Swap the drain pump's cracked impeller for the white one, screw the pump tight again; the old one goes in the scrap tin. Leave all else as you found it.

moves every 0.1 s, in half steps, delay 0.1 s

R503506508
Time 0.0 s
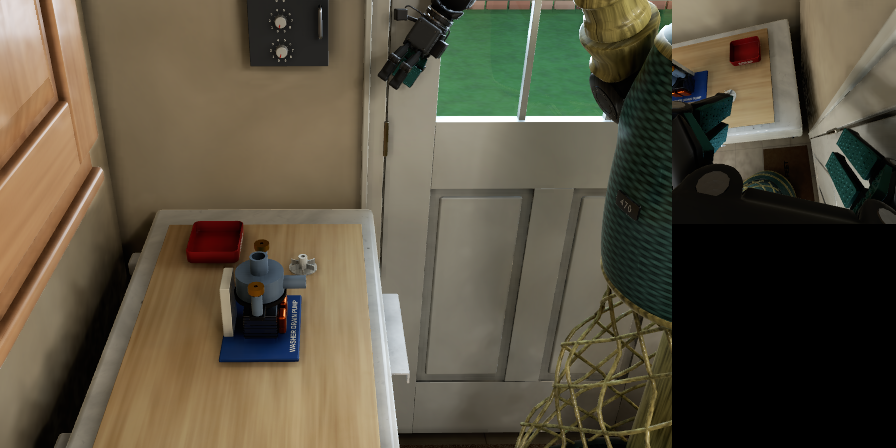C530 R535637640446584492532529590112e573510570

R505508508 B495500503
B482500509
R498498500 B466499517
B455499523
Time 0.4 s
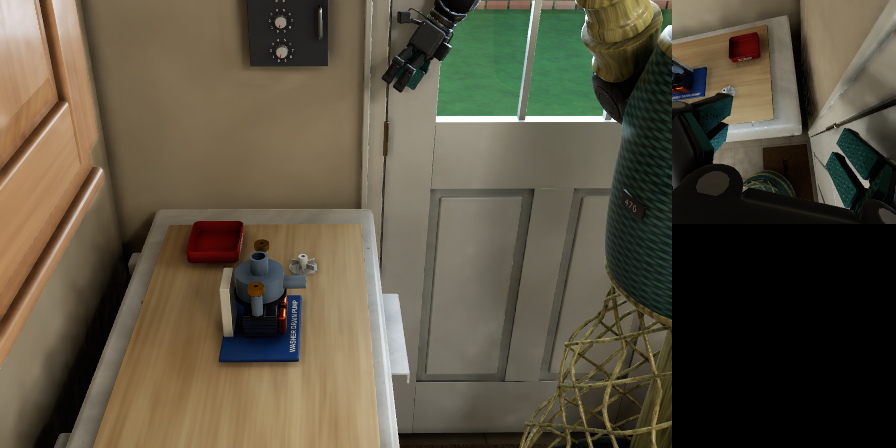C530 R538639640447584492531529591112e575510572

R496492504498498500500 B453499523
B458499520
R490508502 B471499517
R510498492502502502500 B487500506
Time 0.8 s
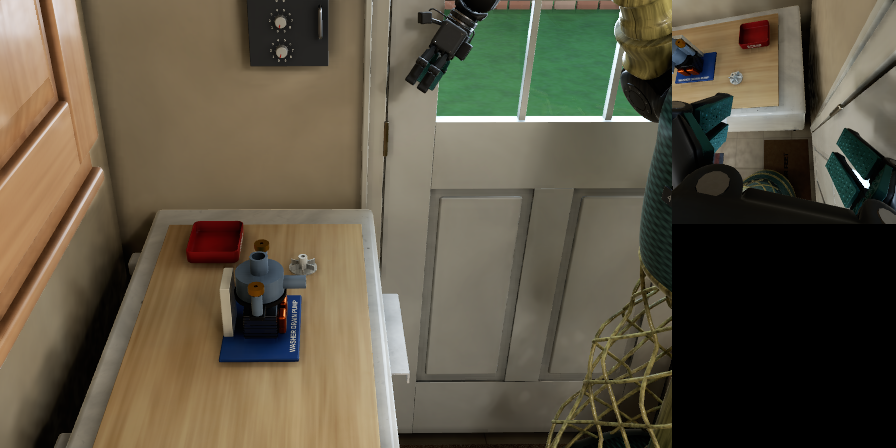C530 R550639638448584487525530592112e592510571

hold
hold
hold
R500498504
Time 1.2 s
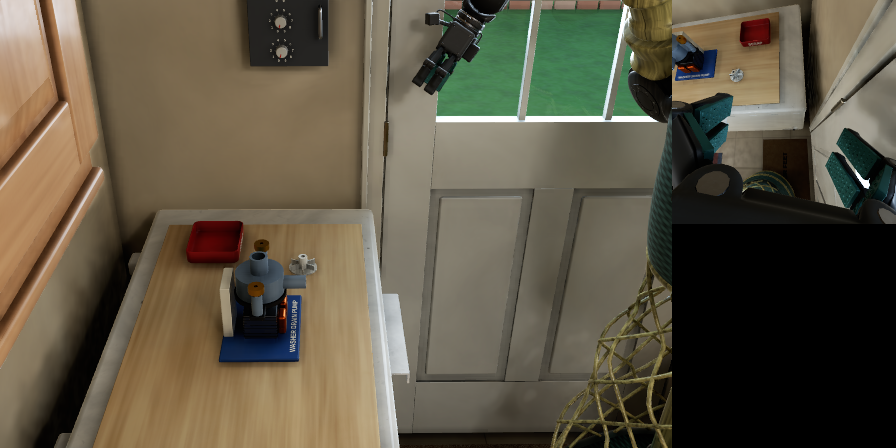C530 R551639637447584489525528593112e594510570

hold
hold
hold
hold
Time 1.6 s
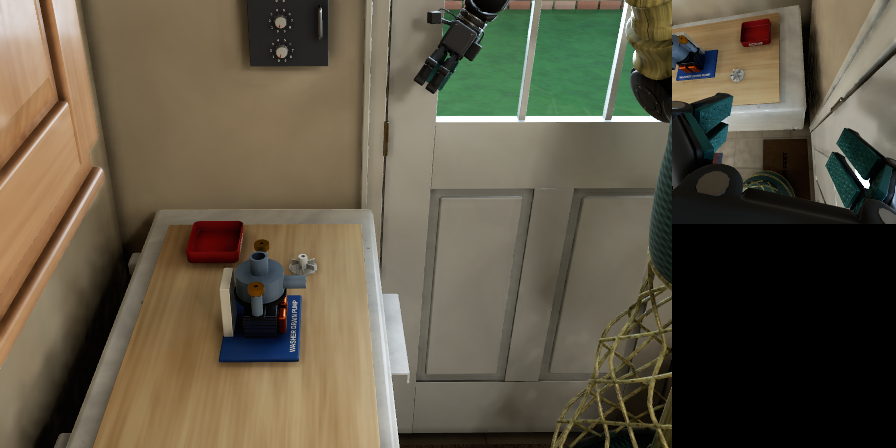C530 R552638636447584489525528593112e595510570

hold
R504504504500500500500
R502498506e567486398
R496482506e569472394
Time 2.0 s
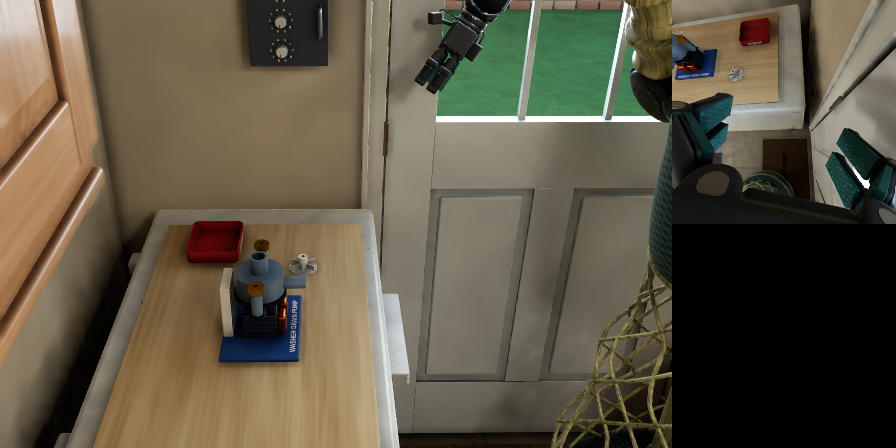C530 R553639637447584489525528593112e594510571

R494462500e575458389
R496450498e581452385
R496450498e581452385
R494460500e575456387
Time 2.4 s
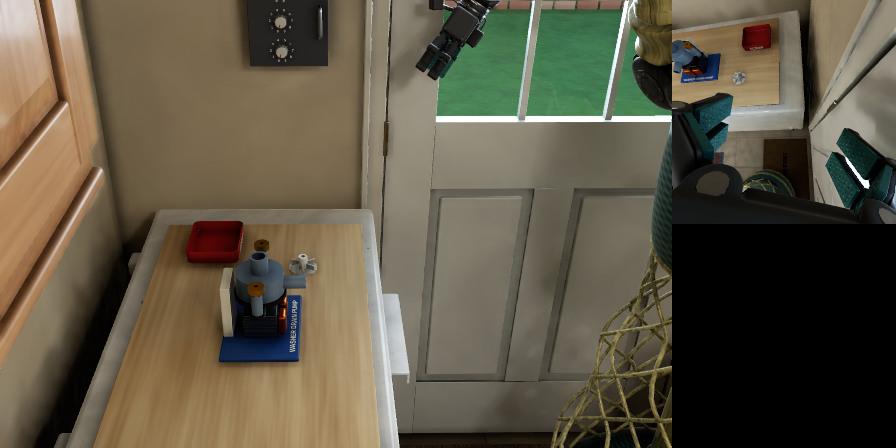C530 R553630637447584489525528593112e595503571

R494464502e571458389
R494462502e573456389
R496460500e573456389
R496460500e573456387
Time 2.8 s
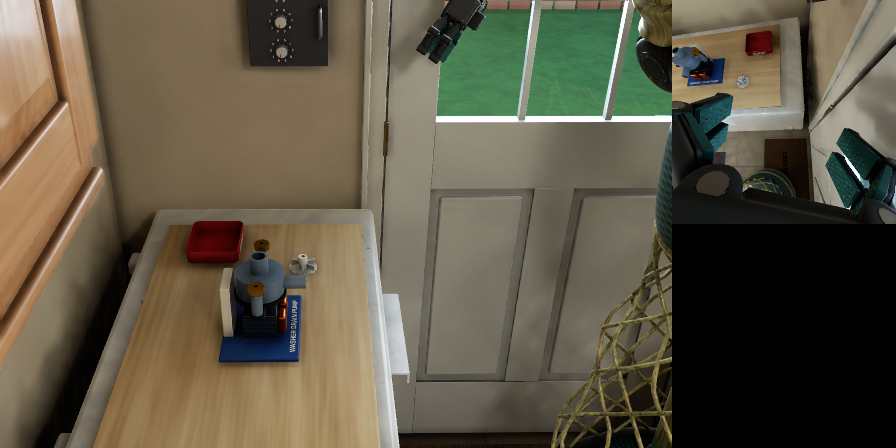C530 R553621638447584489525528593112e595495571

R494462500e573456387
R492466500e571456386
R494474500e563458390
R496486500e565474390
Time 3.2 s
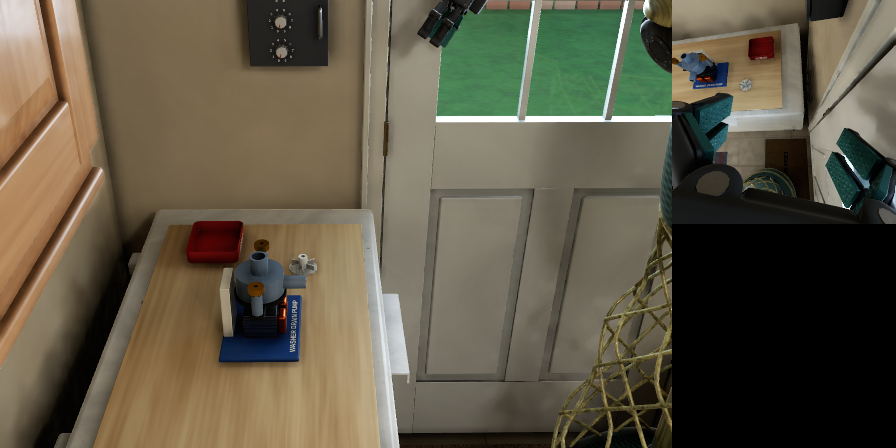C530 R553613638447584489525528592112e595486571

Re573488387
hold
hold
hold
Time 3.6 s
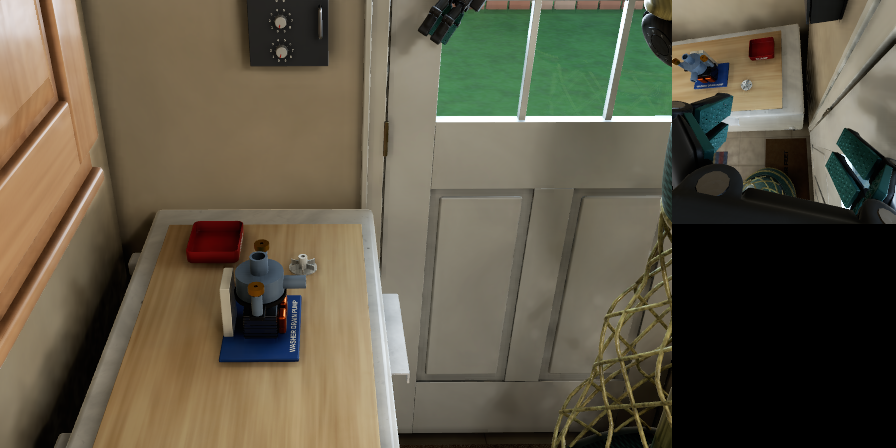C530 R553612638447584489525528592112e593483572

R494500500
R492502500
R490508500500500498500
R490516500500500496500e567494394
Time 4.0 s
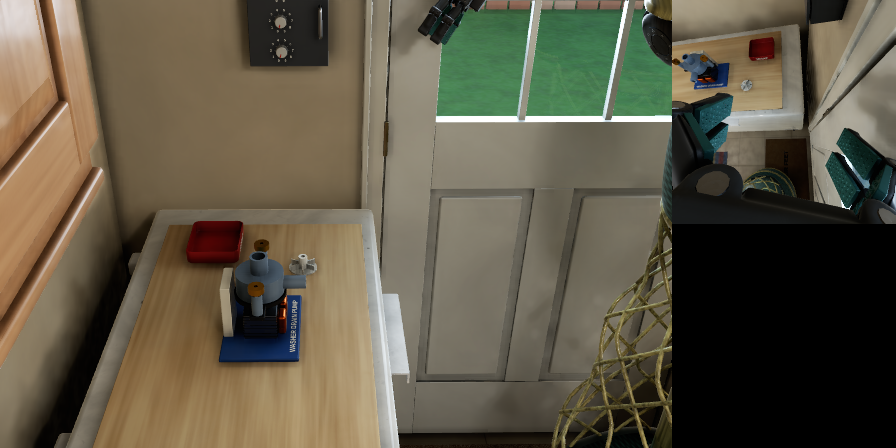C530 R553613638447584489525528593112e593484572

R486526498498500492500e565492406
R484534500498500490500e557492412
R480542498500498488500e551494414
R476550494500498488500e545492422
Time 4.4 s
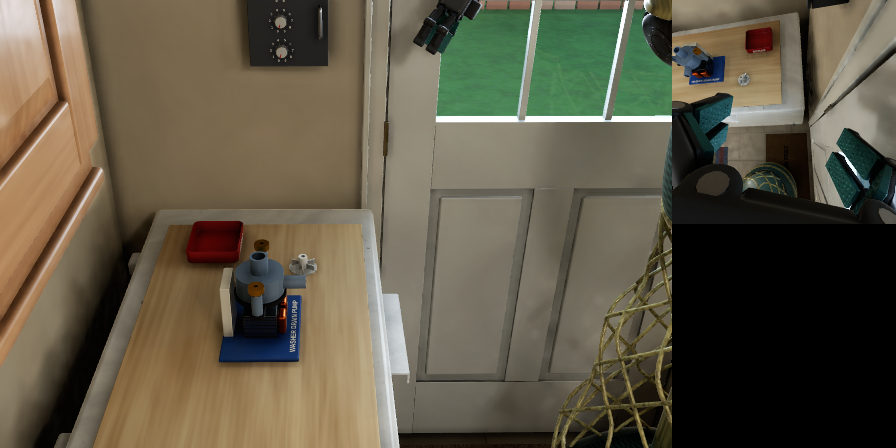C530 R551619637452587489527527592112e591484575

R474558490498498486500e540494430
R474564488498498484500e536492438
R470568484500498484500e532490446
R468572478500498484500e528488452
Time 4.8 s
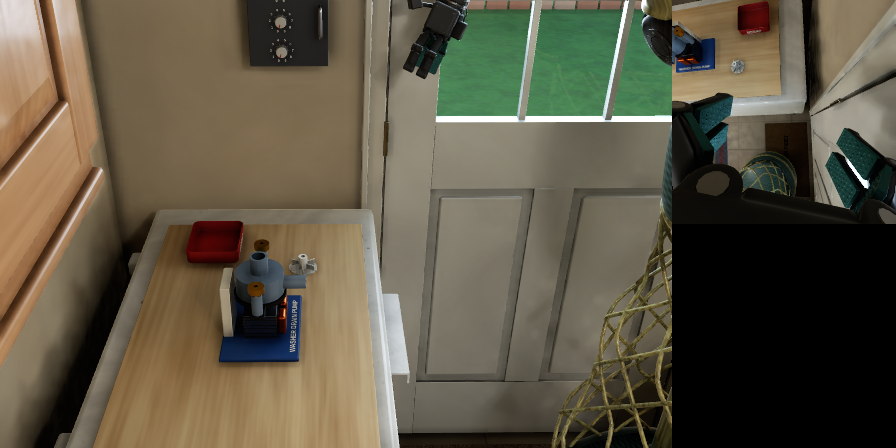C530 R547632635462592488529524593112e584487582

R466576472498498484500e524490462
R464578466498498486500e520490470
R460576460500496488500e518488478
R458576454498496490500e516488486
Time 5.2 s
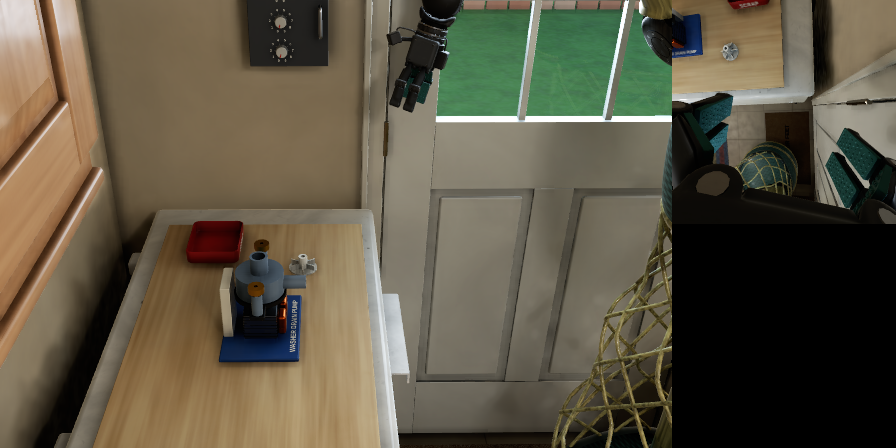C530 R541648629473596488531520593112e577492593

R454572448498498492500e514490496
R452568442498498494500e512490502
R450560436498498496500e510490510
R446554432496500498500e510492518
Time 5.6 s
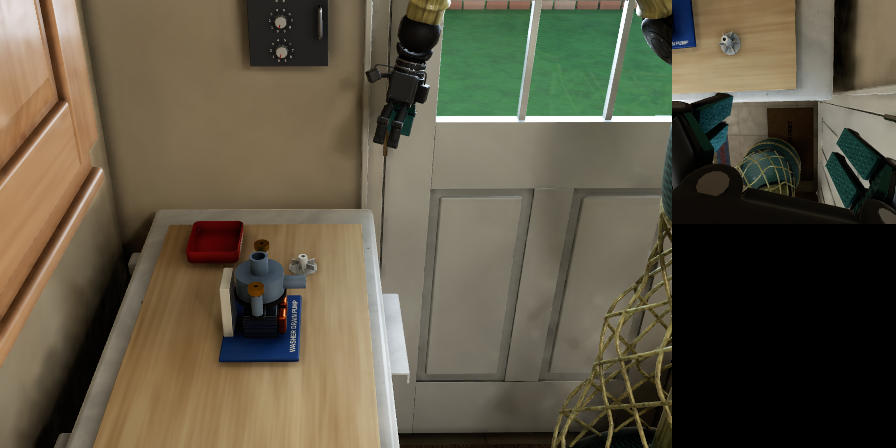C530 R532664618480597487530518594112e569498605

R443546428496502502500e510494526
R439536428494504504500e510496534
R437526428494504504500e512498546
R434516432494506506500e512500554
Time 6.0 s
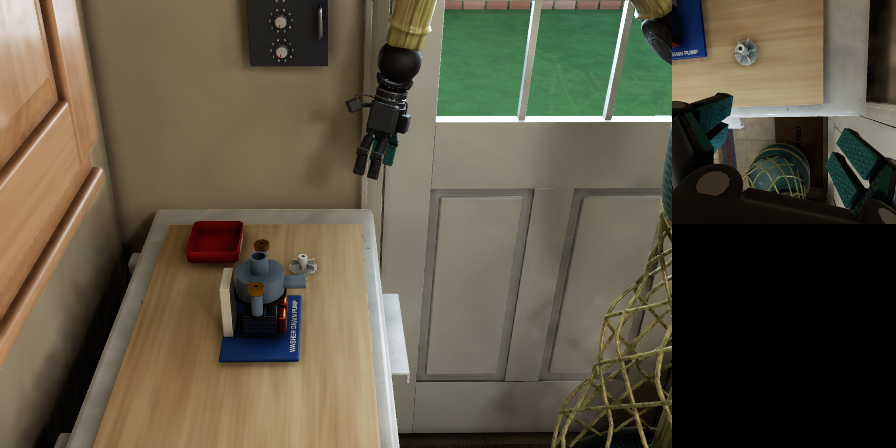C530 R522673603480597485532521593112e564505615

R436508436494508508500e512504558
R442502442494508508500e510506556
R446496448494508506500
R442488456494510508500e510512564
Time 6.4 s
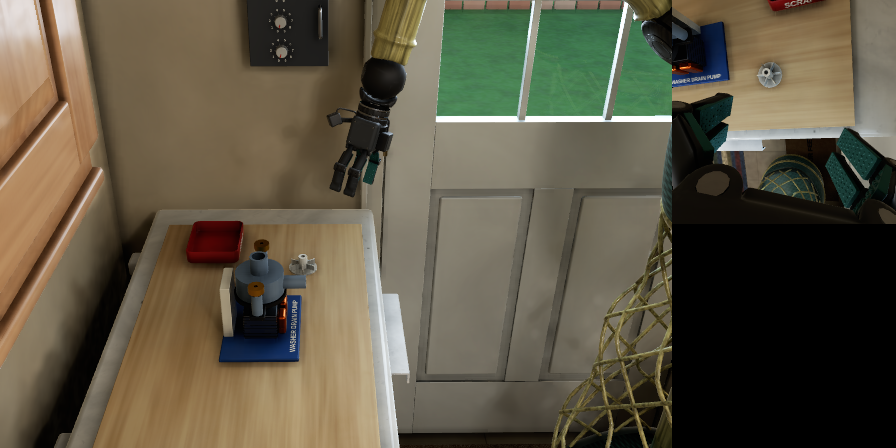C530 R510675589474595484535525590112e561511625

R450486462494510506500e510516566
R454484468494508506500e508516556
R458484474494508504500e506510534
R462484478494508504500e502506516
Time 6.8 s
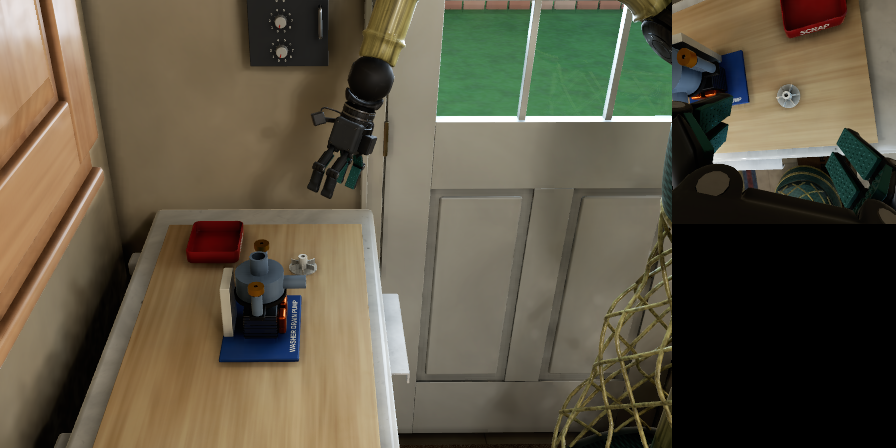C530 R500671581468593483539530587112e561517640

R470486482496508504500e502500502
R474488488496506504500e500492488
R482492494e498488480
R488496496
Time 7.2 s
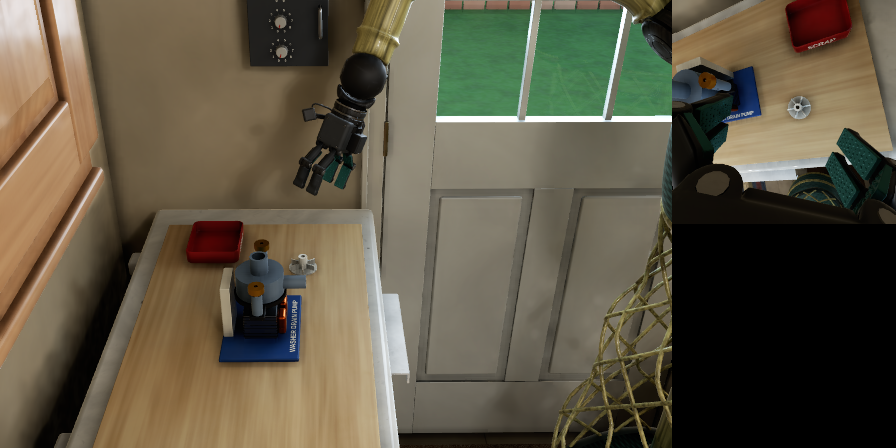C530 R495668577464592482543534584112e561522649

hold
R496502502500500500500
R496500502
hold
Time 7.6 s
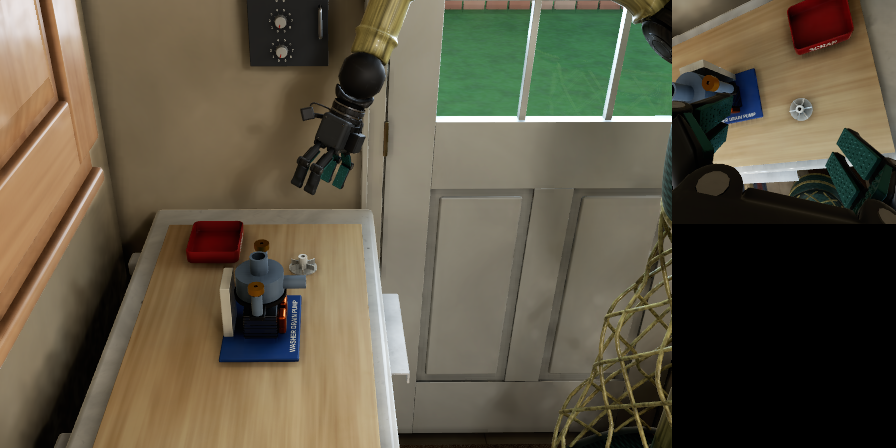C530 R494668577464591482543534584112e561523650

hold
hold
R494504502
hold
hold
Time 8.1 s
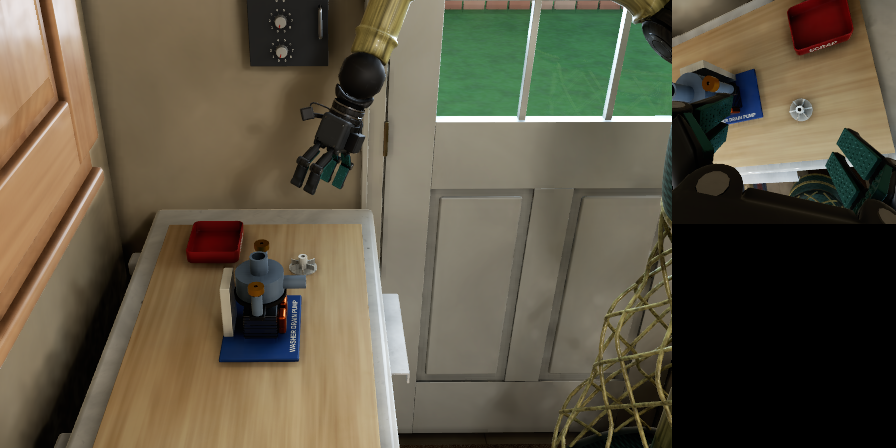C530 R494668577464591482543534584112e561523650

R494502502
hold
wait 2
R494500500498502498500
R492502494498504498500
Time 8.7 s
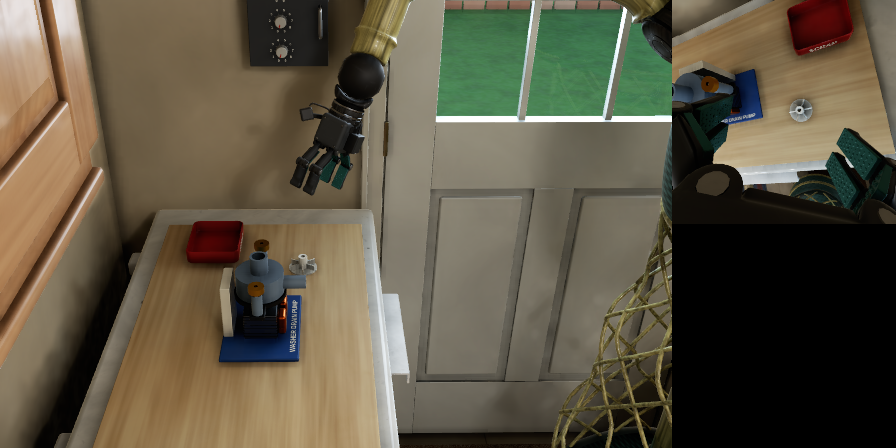C530 R494668577464591482543534584112e561524650

R488504486498506498500e490486458
R484504480498508498500e486492460
R482506478498510498500e482494456
R480506472498512498500e478496450
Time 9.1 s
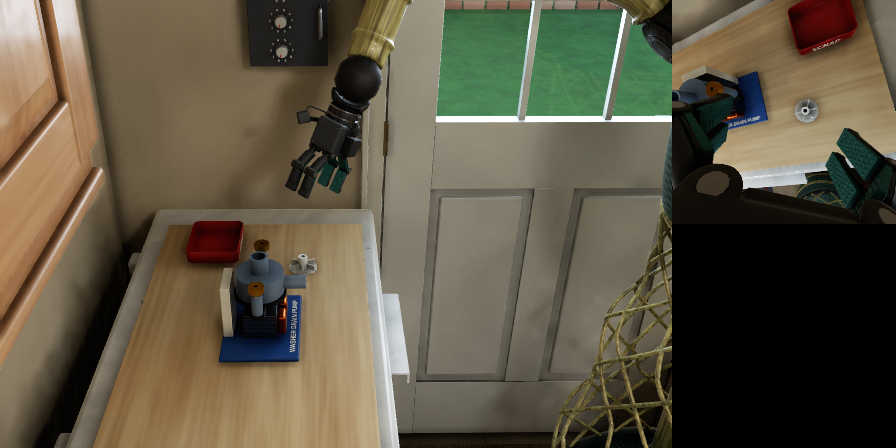C530 R492669573464591482548535581112e560526650

R478506464496516498500e474502448
R476506458494520498500e470506444
R474506456494522498500e468508444
R474506452492524496500e466514442
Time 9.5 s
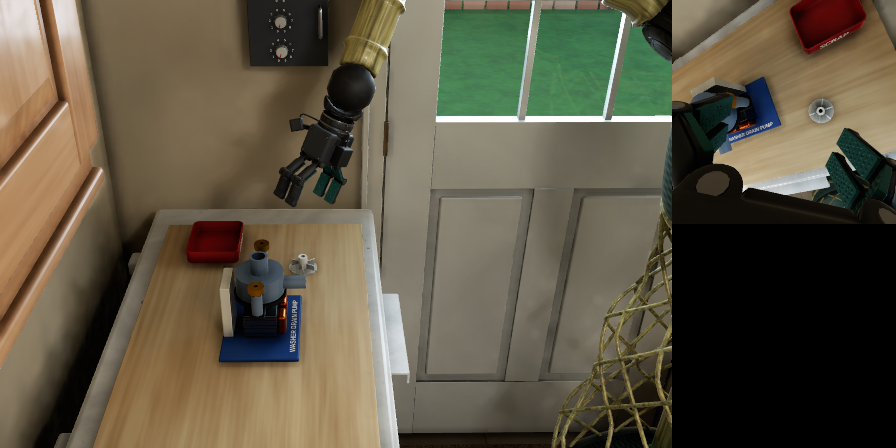C530 R488670565463592485558536573112e556532650

R472504450492526496500e464518442
R472504448492528496500e462520440
R472502448490532496500e462524438
R474502448488534494500e462528438
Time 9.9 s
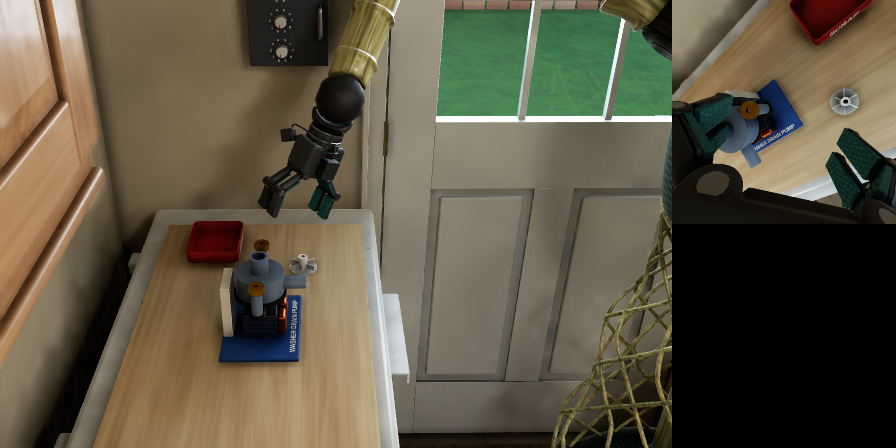C530 R483670554463592488573537557112e550541648

R474500450488536494500e462530440
R474498454488540494500e462532438
R476498458488542494500e462538438
R476498462488542492500e464540442
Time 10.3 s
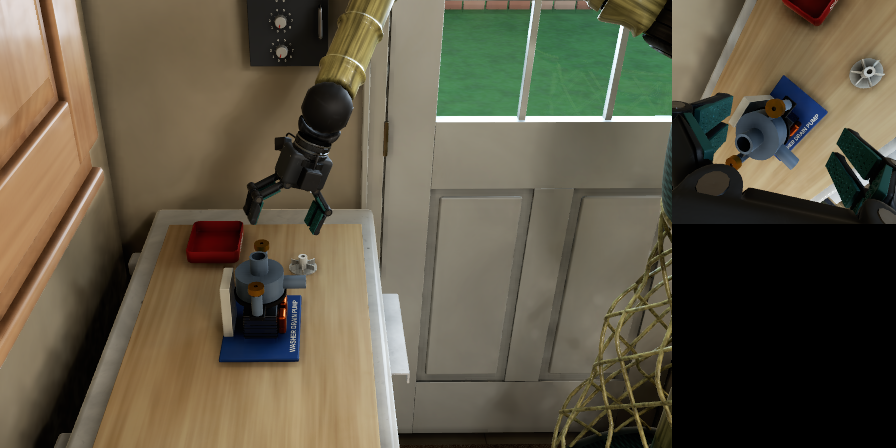C530 R477670543464593491588537530112e544553647

R476496468488544490500e466538442
R478496474488544490500e468540444
R480496482488546490500e470542446
R480496490488546488500e472542448
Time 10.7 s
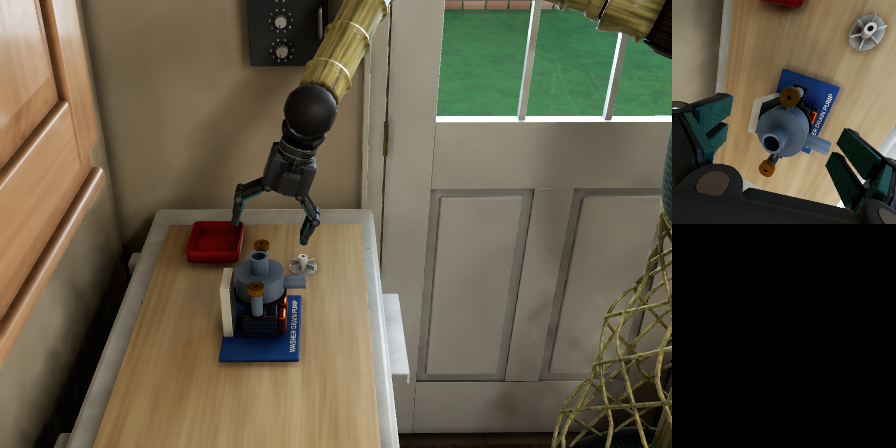C530 R473668536468595495595531497112e540566646

R480496496490546488500e472542446
R482496500490546488500e474540448
R484498506492544486500e476542450
R486500512492542486500e478540452
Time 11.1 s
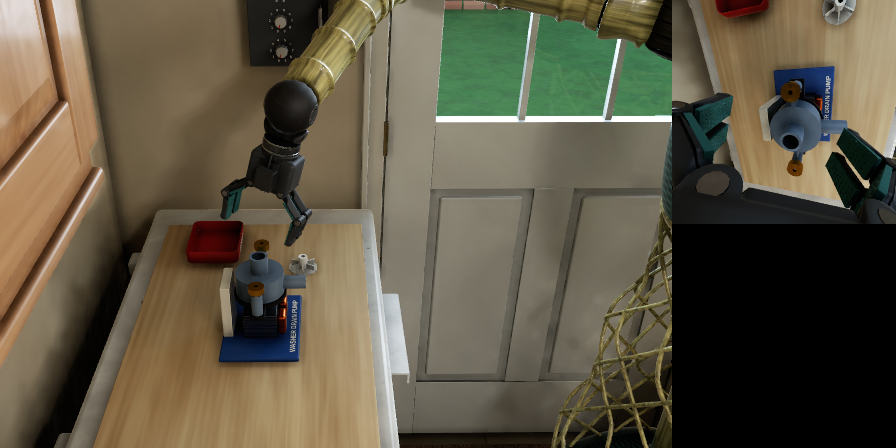C530 R469666535476597498590521462112e538579647

R488500516494542486500e480538454
R488500520494540486500e482530456
R490504524496536486500e482530456
R490504524498534488500
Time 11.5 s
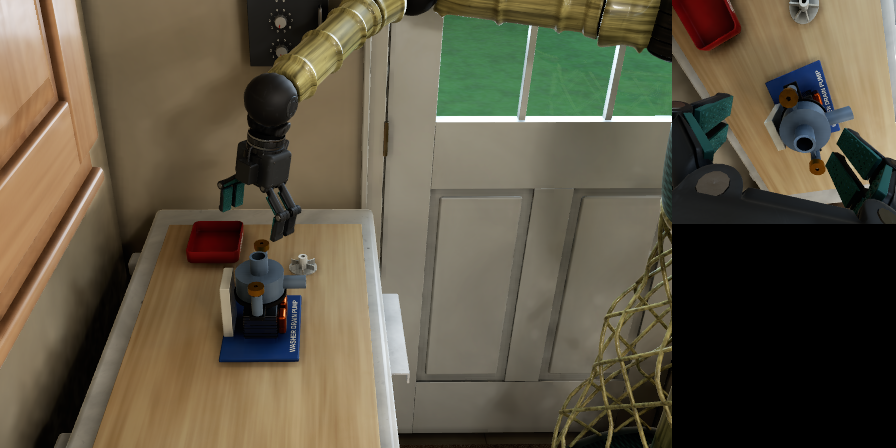C530 R467666538486599499576510435112e538591648

R492504524498530488500
R494504524498528490500
R496504522498524490500
R496504520498520490500
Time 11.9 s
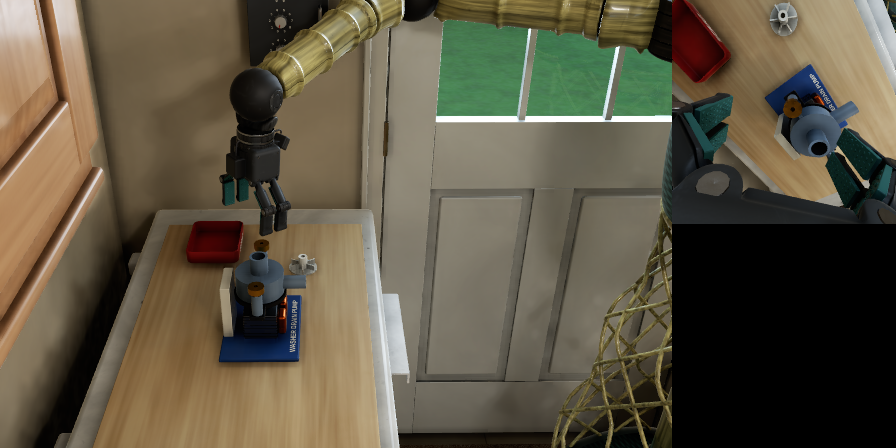C530 R466666543494600500560504420112e538594648

R496506516500516492500
R496506514500512494500
R498504508500508496500
R498502506
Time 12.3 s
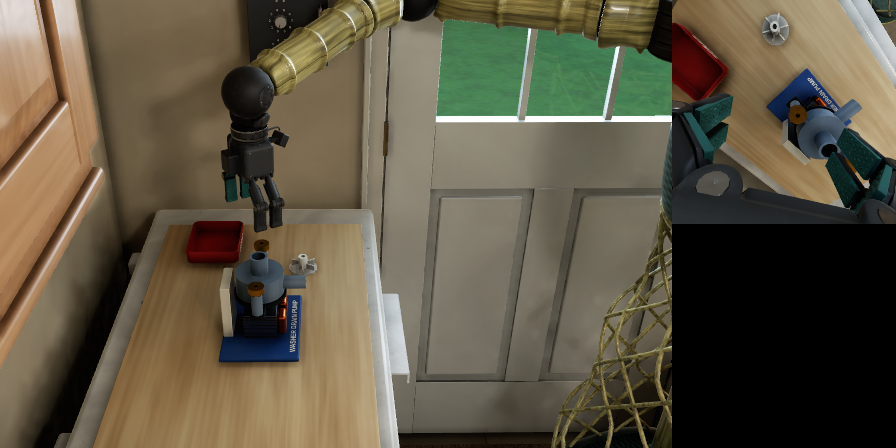C530 R465666547499600500550500414112e538594648

hold
R498504502
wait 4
R500504500
hold
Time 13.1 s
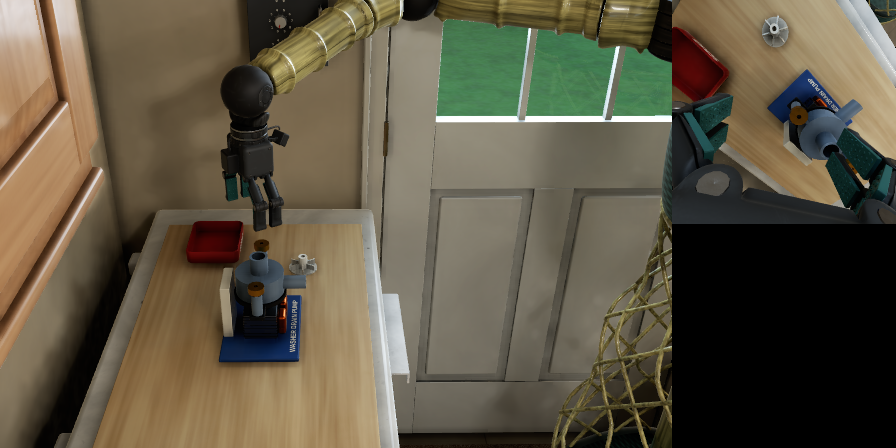C530 R466666547500600500550501413112e538594649

hold
R498504500
Re482500458
hold
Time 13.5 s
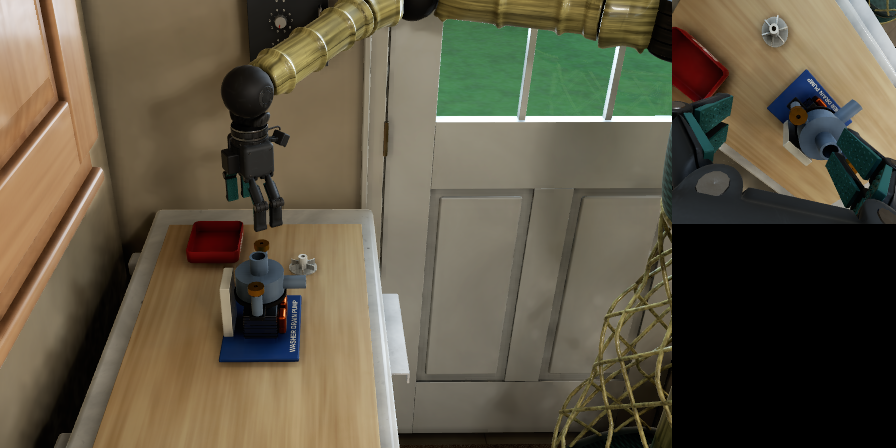C530 R466666547500600500550501413112e538594649

hold
hold
hold
hold
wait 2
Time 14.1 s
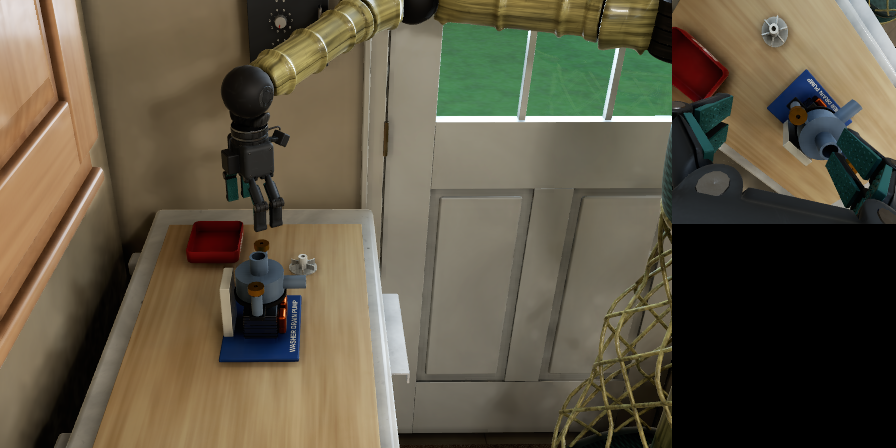C530 R466666547500600500550501413112e538595649

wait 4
R500504502
hold
Re488590458
Re502704442
R496510506500502498500e519770406
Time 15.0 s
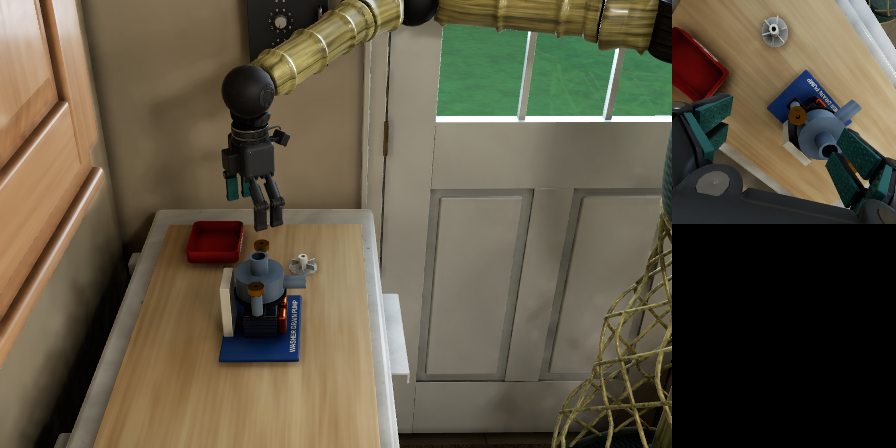C530 R466665546499600500550501413112e538600649

hold
hold
hold
hold
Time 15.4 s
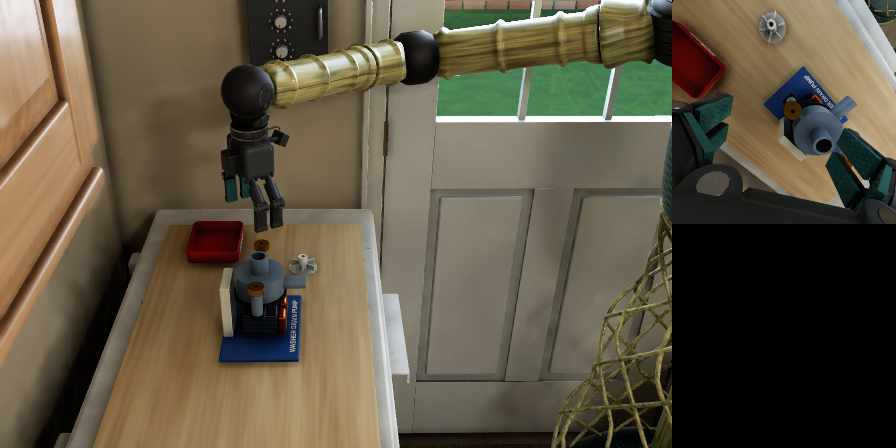C530 R466665545500600500550500414112e542631643

hold
hold
hold
hold
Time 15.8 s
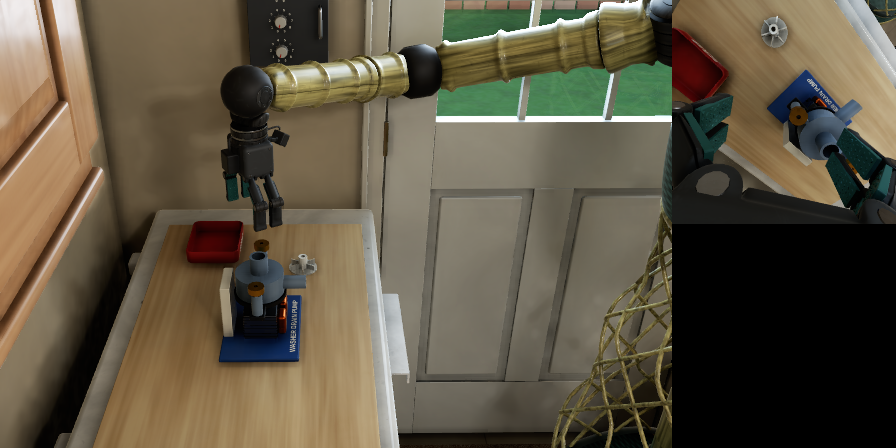C530 R466666547500600500549500413112e543634643

hold
hold
hold
hold
